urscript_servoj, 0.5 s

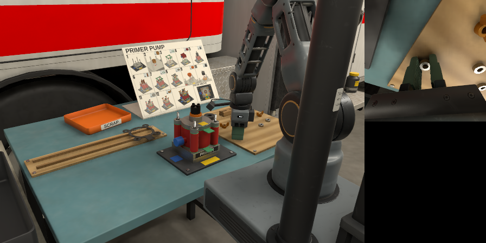R joints 16 28 125 1 27 -69, 411 -99 13, 1 0 -100, 79 -61 0, 18. Torso joints 509. Base. Camera -316 539 466, 80 -46 -39, -49 -87 1
servoj([0.2777, 0.4867, 2.1832, 0.0104, 0.4661, -1.2008])
rq_move(205)
set_torso([0.509])
set_base([0.000, 0.000, 0.0000])

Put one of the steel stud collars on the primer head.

servoj([0.2610, 0.4401, 2.1872, 0.0091, 0.5085, -1.1827])
rq_move(255)
set_base([0.000, 0.000, 0.0001])
